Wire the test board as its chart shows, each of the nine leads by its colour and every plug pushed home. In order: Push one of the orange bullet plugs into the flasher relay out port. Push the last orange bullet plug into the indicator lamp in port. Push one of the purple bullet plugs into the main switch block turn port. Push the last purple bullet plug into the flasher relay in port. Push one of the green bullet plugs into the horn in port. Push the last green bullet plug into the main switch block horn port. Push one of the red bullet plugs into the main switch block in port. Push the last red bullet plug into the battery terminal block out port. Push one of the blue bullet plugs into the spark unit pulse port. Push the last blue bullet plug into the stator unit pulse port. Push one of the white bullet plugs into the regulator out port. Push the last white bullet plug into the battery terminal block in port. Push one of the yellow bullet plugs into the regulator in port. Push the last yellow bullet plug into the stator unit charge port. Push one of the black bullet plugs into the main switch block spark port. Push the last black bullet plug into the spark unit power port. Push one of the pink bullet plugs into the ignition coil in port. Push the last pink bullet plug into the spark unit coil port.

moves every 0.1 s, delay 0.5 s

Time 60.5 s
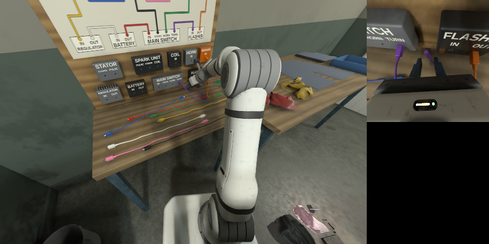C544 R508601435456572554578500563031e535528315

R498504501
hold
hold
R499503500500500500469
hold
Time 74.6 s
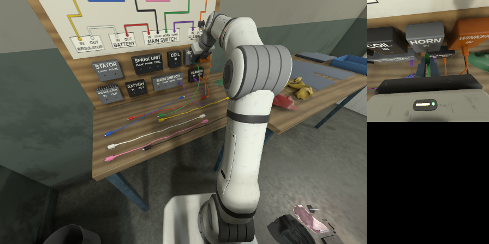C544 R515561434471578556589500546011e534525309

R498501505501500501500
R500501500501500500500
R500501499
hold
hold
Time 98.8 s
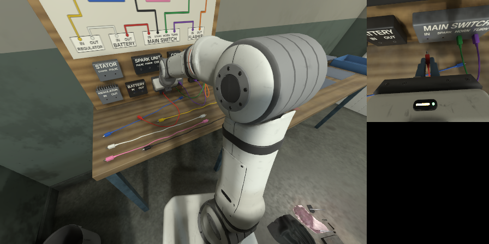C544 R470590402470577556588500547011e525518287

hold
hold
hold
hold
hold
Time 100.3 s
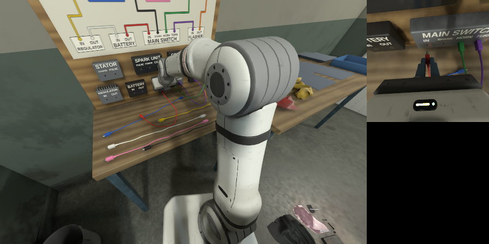C544 R468591406471577556589500547011e523519292

R496498511
R494498513
R495499511501500501500
R495500509
R495501510
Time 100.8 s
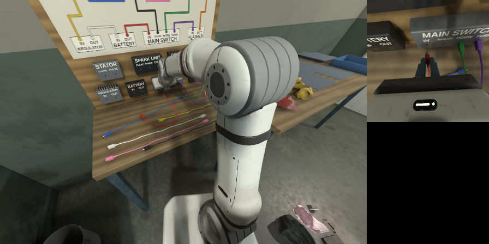C544 R468591406471577556589500547011e523519292

R494501512501500500500
R494501512
R497501505
R500501501501500500500
hold
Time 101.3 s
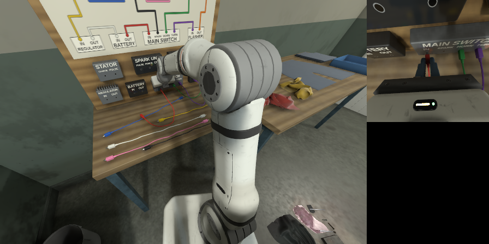C544 R466591412470577556588500547011e521521297

R500501500500500500500
hold
hold
R500501499
R499501498
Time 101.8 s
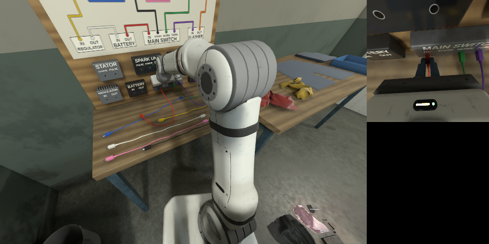C544 R465591412471577556589500546011e520521298

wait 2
R497501503500500501500
R496501508501500501500
R496501509
R496501509502499501500
R497501506502500501500
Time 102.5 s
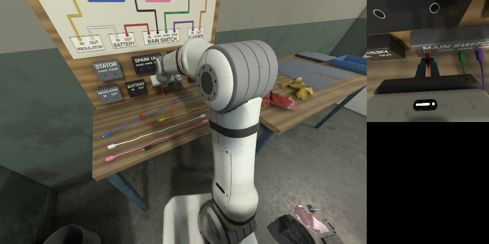C544 R465591412471577557589500546011e520521297

R499501504501500501510
R499501503501500500509
hold
hold
R501498499
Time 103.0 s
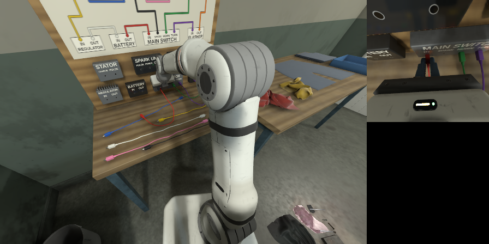C544 R465591413471577556589500546011e520522299

R504493492
R506488483500499500500
R506486468500497500500
R503489455499494500500
R499494447499492500500
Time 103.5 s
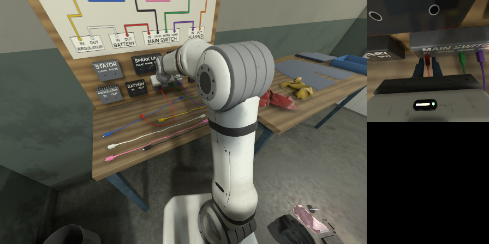C544 R465591413471577557589500546020e520522299

R496499445499491500500
R493503445499491499500
R491504445499490499500
R484509447499490499500
R479513452498490500500
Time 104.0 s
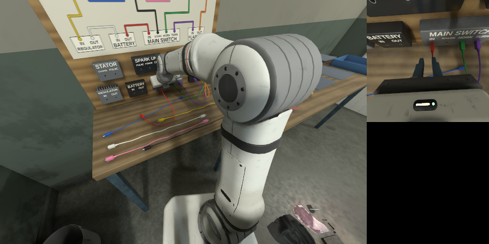C544 R467586398467577555586500551020e525518288

R475519462498491500500
R475521474499493500500
R478520489
R484516501500498500500
R492509504
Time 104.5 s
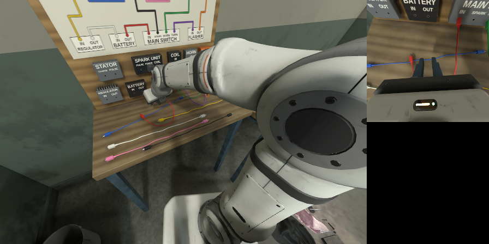C544 R461589369459578547575500566020e534515267

hold
R500499500
hold
R499501501
R495506504
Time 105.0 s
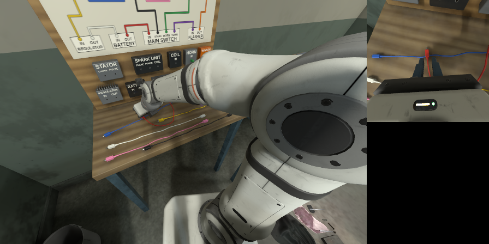C544 R452598363456578544571500571020e531515270

R491511508500501500500
R490514510500502500500
R491512508500502500500
R494510505
R496508503500501500500
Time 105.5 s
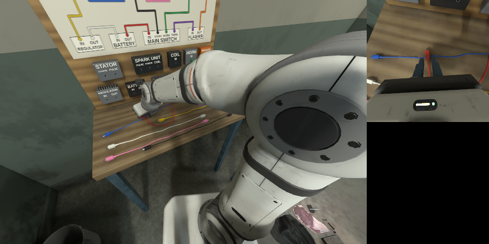C544 R451598363456578544571500571020e531515271

R499505501
R499503501
hold
hold
hold
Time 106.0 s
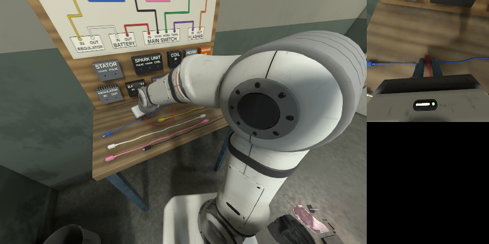C544 R447604367457579545572500569020e525516277

R500500500500500500480
hold
hold
hold
hold
hold
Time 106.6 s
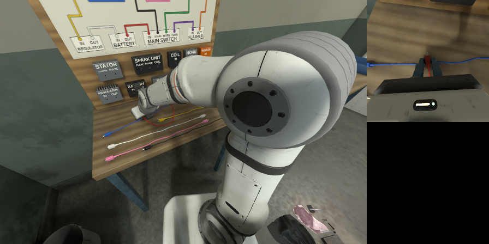C544 R446605367457578545573500569020e524516278

R502495499
R504485497
R506475503500503500500
R507472516500508500500
R506476532500513500500
R504481543501516501500
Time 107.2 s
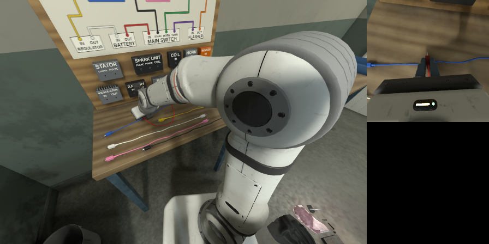C544 R446605367457578545573500569011e524516278

R500487546502515501500
R496492542502512500500
R493497534501507500500
R491500527
R493500517
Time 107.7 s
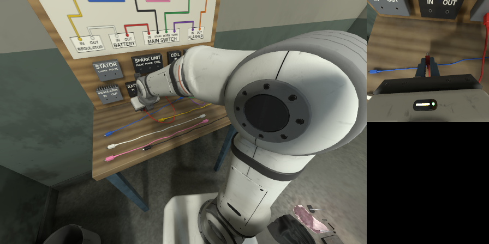C544 R449594375463579550581500559011e524516279

R496500508
hold
hold
R500500499500501500500
hold
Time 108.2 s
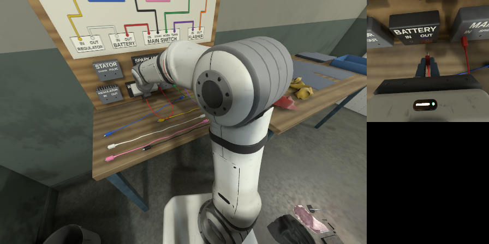C544 R447591393471578556588500547011e518519289

hold
hold
R498499505
R496498509
R496499511
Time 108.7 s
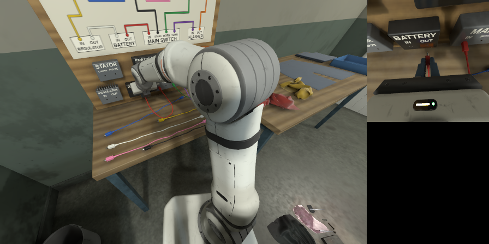C544 R446591395471577556589500546011e517520290

R496499510
R496499509501500500500
R496500508
R496500508501500501500
R495501510501500501500
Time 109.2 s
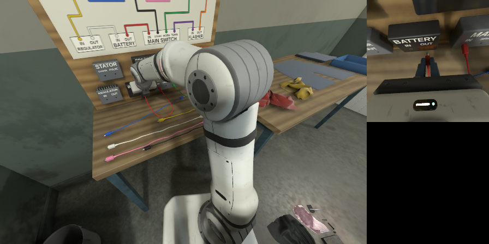C544 R445591397471578556589500546011e515521293

R495501511
R495501511
R498501504
R500501500501500500500
R501501499500500500500
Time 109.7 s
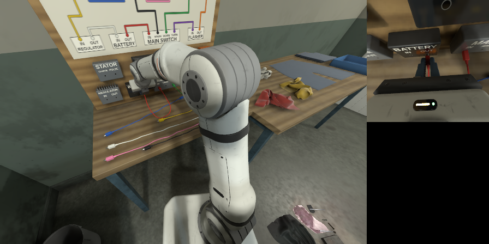C544 R443591401471577557589500546011e513522295

hold
hold
R498501504501500500500
R496501508501500501500
R496501509
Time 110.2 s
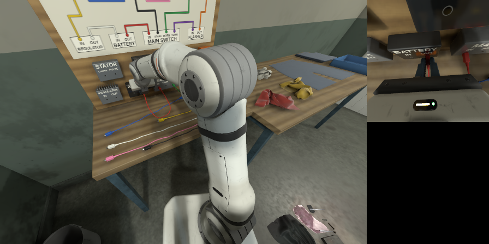C544 R443591402471577557589500546011e513522296

R496501509502500501500
R497501506502500501500
R499501504501500501510
R499501503501500501509
hold
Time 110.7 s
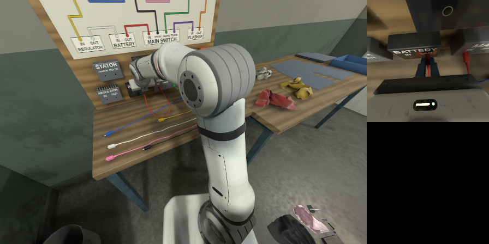C544 R442591402471578556589500546011e512522297

hold
R501498499
R504492492
R505486484500498500500
R501479472500493500500
